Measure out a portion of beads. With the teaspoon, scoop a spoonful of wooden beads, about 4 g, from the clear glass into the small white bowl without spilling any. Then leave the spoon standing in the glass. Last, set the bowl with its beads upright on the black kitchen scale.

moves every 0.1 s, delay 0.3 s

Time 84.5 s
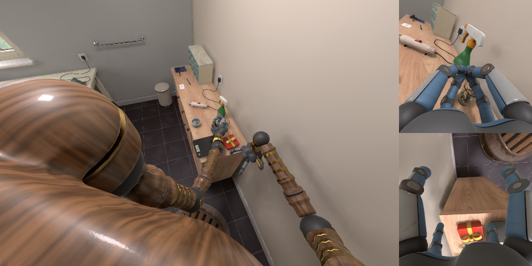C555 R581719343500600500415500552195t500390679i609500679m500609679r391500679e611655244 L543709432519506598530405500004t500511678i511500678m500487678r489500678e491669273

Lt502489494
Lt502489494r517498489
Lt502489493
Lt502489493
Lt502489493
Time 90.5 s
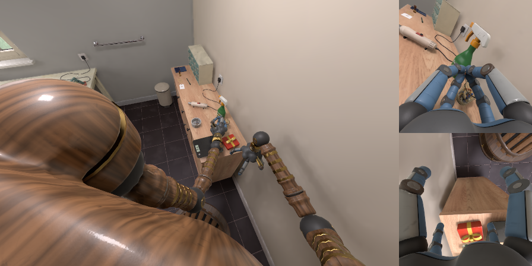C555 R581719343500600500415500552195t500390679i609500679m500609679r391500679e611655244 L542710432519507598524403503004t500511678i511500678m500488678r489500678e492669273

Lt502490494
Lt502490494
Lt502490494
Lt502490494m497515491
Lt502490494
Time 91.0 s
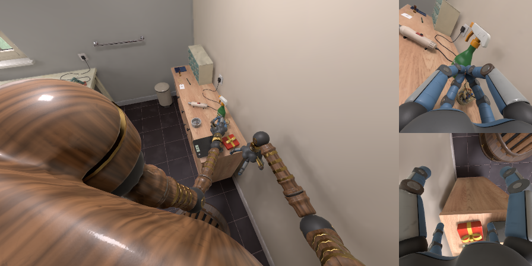C555 R581719343500600500415500552195t500390679i609500679m500609679r391500679e611655244 L542710432519507598524403503004t500511678i511500678m500488678r489500678e492669273

Lt502490494
Lt502490494
Lt502490494
Lt502490494
Lt502490494
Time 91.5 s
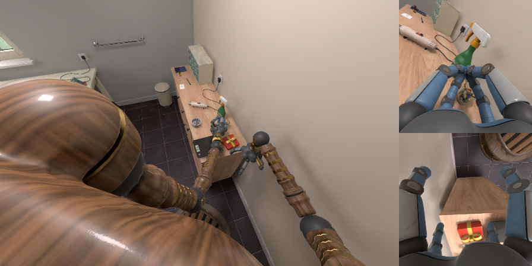C555 R581719343500600500415500552195t500390679i609500679m500609679r391500679e611655244 L542710432519507598524403503004t500511678i511500678m500488678r489500678e492669273

Lt502490494
Lt502490494
Lt502490494
Lt503490494
Lt503490494
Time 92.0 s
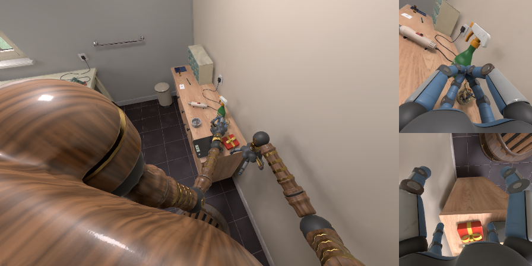C555 R581719343500600500415500552195t500390679i609500679m500609679r391500679e611655244 L542710432519507598524403503004t500511678i511500678m500488678r489500678e492669273

Lt503490494
Lt503490494
Lt503490494
Lt503490494
Lt503490494
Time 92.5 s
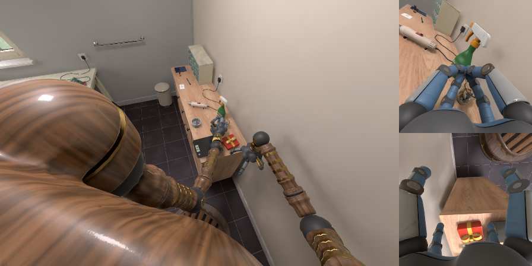C555 R581719343500600500415500552195t500390679i609500679m500609679r391500679e611655244 L542710432519507598524403503004t500511678i511500678m500488678r489500678e492669273

Lt503490494
Lt503490494
Lt503490494
Lt503490494
Lt503490494
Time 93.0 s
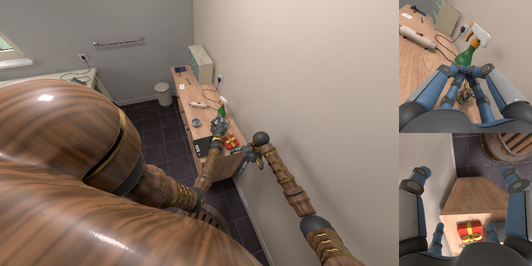C555 R581719343500600500415500552195t500390679i609500679m500609679r391500679e611655244 L542710432519507598524403503004t500511678i511500678m500488678r489500678e492669273

Lt503490494
Lt503490494
Lt503490494
Lt503490494
Lt503490494
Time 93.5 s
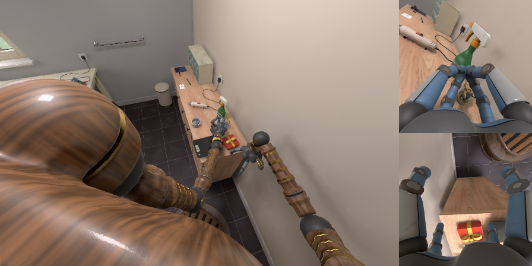C555 R581719343500600500415500552195t500390679i609500679m500609679r391500679e611655244 L542710432519507598524403503004t500511678i511500678m500488678r489500678e492669273

Lt503490494
Lt503490494
Lt503490494
Lt503490494
Lt503490494
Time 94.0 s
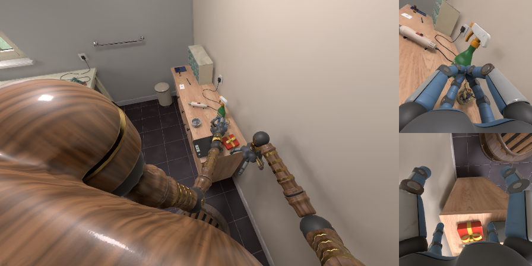C555 R581719343500600500415500552195t500390679i609500679m500609679r391500679e611655244 L542710432519507598524403503004t500511678i511500678m500488678r489500678e492669273

Lt503490494
Lt503490494
Lt503490494
Lt503490494
Lt503490494
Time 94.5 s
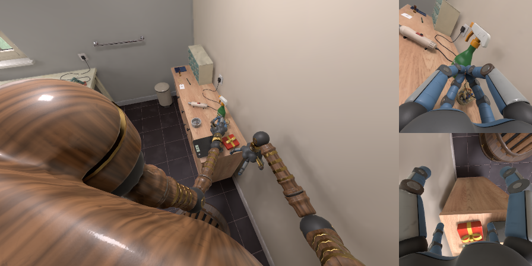C555 R581719343500600500415500552195t500390679i609500679m500609679r391500679e611655244 L542710432519507598524403503004t500511678i511500678m500488678r489500678e492669273

Lt503490494
Lt503490494
Lt503490494
Lt503490494
Lt503490494
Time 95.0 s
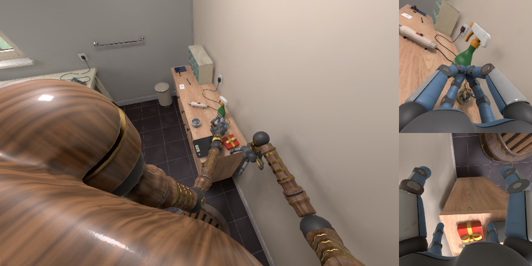C555 R581719343500600500415500552195t500390679i609500679m500609679r391500679e611655244 L542710432519507598524403503004t500511678i511500678m500488678r489500678e492669273

Lt503490494
Lt503490494
Lt503490494
Lt503490494
Lt503490494
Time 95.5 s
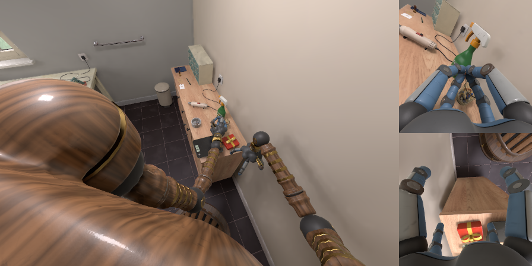C555 R581719343500600500415500552195t500390679i609500679m500609679r391500679e611655244 L542710432519507598524403503004t500511678i511500678m500488678r489500678e492669273

Lt503490494
Lt503490494
Lt503490494
Lt503490494
Lt503490494
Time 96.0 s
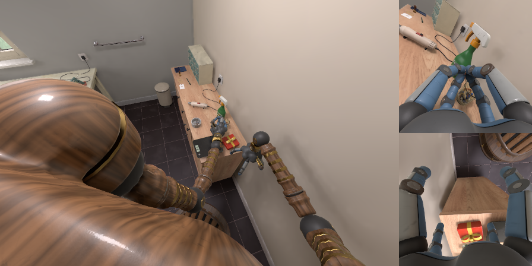C555 R581719343500600500415500552195t500390679i609500679m500609679r391500679e611655244 L542710432519507598524403503004t500511678i511500678m500488678r489500678e492669273

Lt503490494
Lt503490494
Lt503490494
Lt503490494
Lt503490494
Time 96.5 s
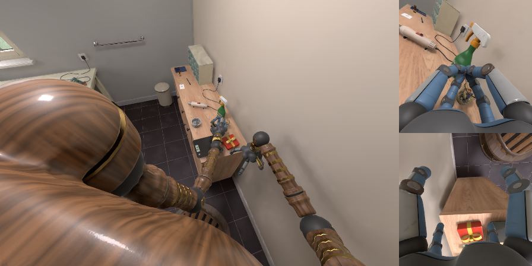C555 R581719343500600500415500552195t500390679i609500679m500609679r391500679e611655244 L542710432519507598524403503004t500511678i511500678m500488678r489500678e492669273

Lt503490494
Lt503490494
Lt503490494
Lt503490494
Lt503490494
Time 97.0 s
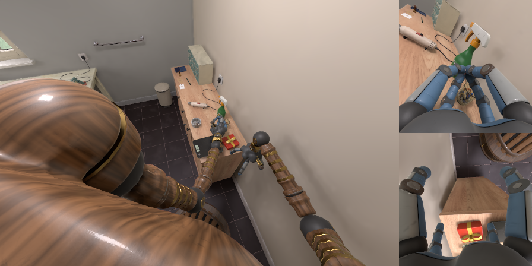C555 R581719343500600500415500552195t500390679i609500679m500609679r391500679e611655244 L542710432519507598524403503004t500511678i511500678m500488678r489500678e492669273

Lt503490494
Lt503490494
Lt503490494
Lt503490494
Lt503490494
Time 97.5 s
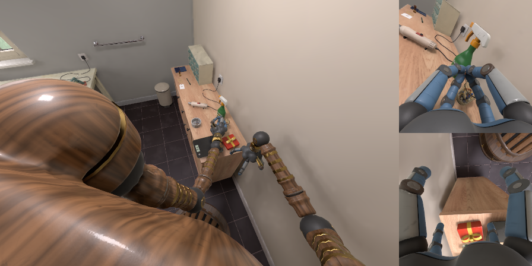C555 R581719343500600500415500552195t500390679i609500679m500609679r391500679e611655244 L542710432519507598524403503004t500511678i511500678m500488678r489500678e492669273

Lt503490494
Lt503490494
Lt503490494
Lt503490494
Lt503490494
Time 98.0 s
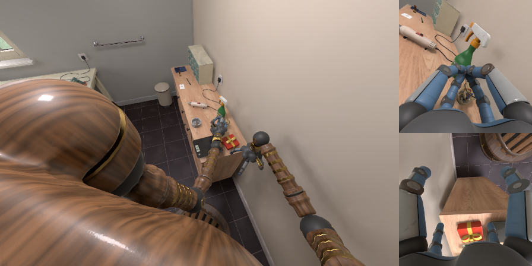C555 R581719343500600500415500552195t500390679i609500679m500609679r391500679e611655244 L542710432519507598524403503004t500511678i511500678m500488678r489500678e492669273

Lt503490494
Lt503490494
Lt503490494
Lt503490494
Lt503490494
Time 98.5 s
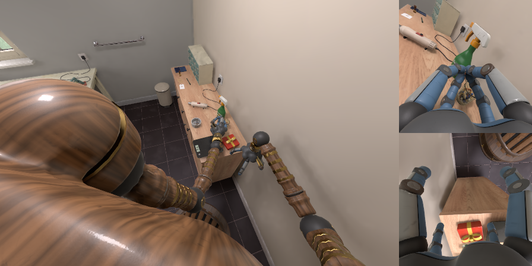C555 R581719343500600500415500552195t500390679i609500679m500609679r391500679e611655244 L542710432519507598524403503004t500511678i511500678m500488678r489500678e492669273

Lt503490494
Lt503490494
Lt503490494
Lt503490494
Lt503490494
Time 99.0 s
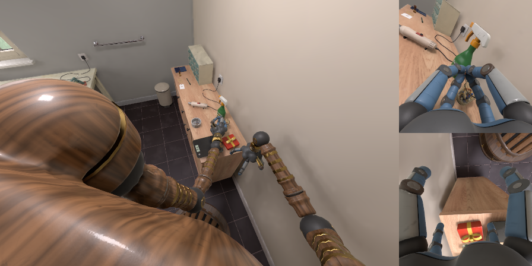C555 R581719343500600500415500552195t500390679i609500679m500609679r391500679e611655244 L542710432519507598524403503004t500511678i511500678m500488678r489500678e492669273

Lt503490494
Lt503490494
Lt503490494
Lt503490494
Lt503490494
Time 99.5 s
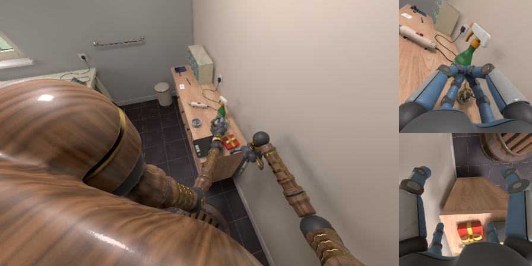C555 R581719343500600500415500552195t500390679i609500679m500609679r391500679e611655244 L542710432519507598524403503004t500511678i511500678m500488678r489500678e492669273

Lt503490494
Lt503490494
Lt503490494
Lt503490494
Lt503490494
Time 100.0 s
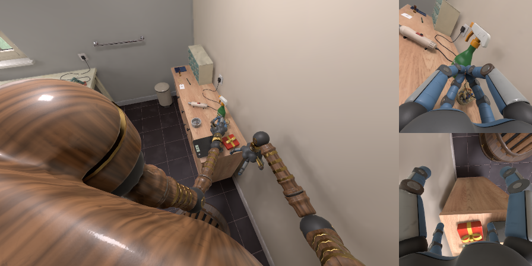C555 R581719343500600500415500552195t500390679i609500679m500609679r391500679e611655244 L542710432519507598524403503004t500511678i511500678m500488678r489500678e492669273

Lt503490494
Lt503490494
Lt503490494
Lt503490494
Lt503490494
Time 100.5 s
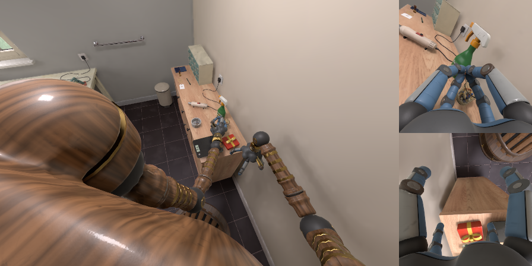C555 R581719343500600500415500552195t500390679i609500679m500609679r391500679e611655244 L542710432519507598524403503004t500511678i511500678m500488678r489500678e492669273

Lt503490494
Lt503490494
Lt503490494
Lt503490494
Lt503490494
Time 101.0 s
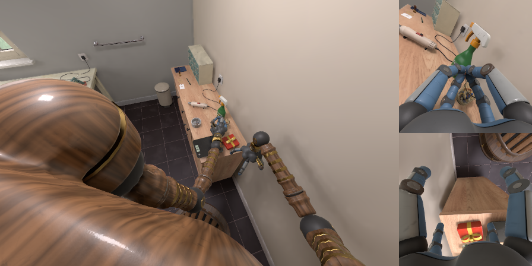C555 R581719343500600500415500552195t500390679i609500679m500609679r391500679e611655244 L542710432519507598524403503004t500511678i511500678m500488678r489500678e492669273

Lt503490494
Lt503490494
Lt503490494
Lt503490494i482503489
Lt503490494
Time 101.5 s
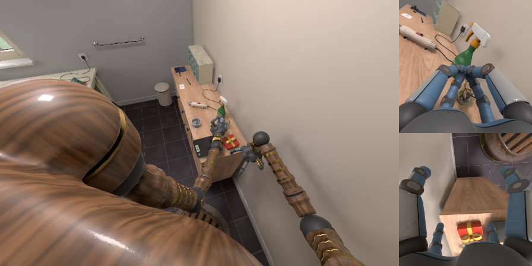C555 R581719343500600500415500552195t500390679i609500679m500609679r391500679e611655244 L542710432519507598524403503004t500511678i511500678m500488678r489500678e492669273

Lt503490494
Lt503490494
Lt503490494
Lt503490494
Lt503490494
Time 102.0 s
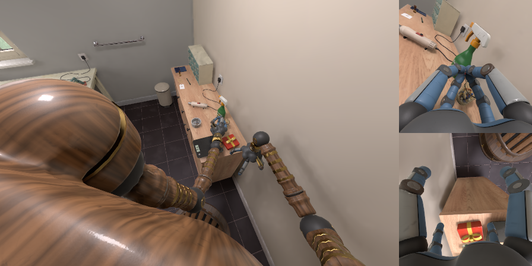C555 R581719343500600500415500552195t500390679i609500679m500609679r391500679e611655244 L542710432519507598524403503004t500511678i511500678m500488678r489500678e492669273

Lt503490494
Lt503490494
Lt503490494
Lt503490494
Lt503490494
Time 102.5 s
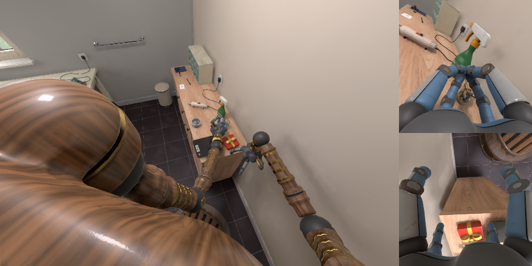C555 R581719343500600500415500552195t500390679i609500679m500609679r391500679e611655244 L542710432519507598524403503004t500511678i511500678m500488678r489500678e492669273

Lt503490494
Lt503490494
Lt503490494
Lt503490494
Lt503490494
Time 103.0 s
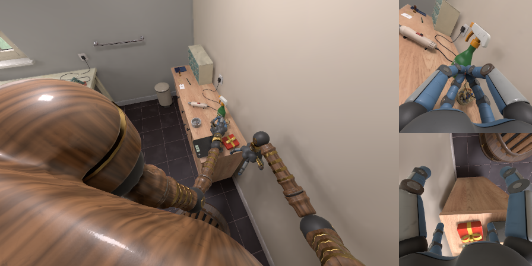C555 R581719343500600500415500552195t500390679i609500679m500609679r391500679e611655244 L542710432519507598524403503004t500511678i511500678m500488678r489500678e492669273

Lt503490494
Lt503490494
Lt503490494
Lt503490494
Lt503490494
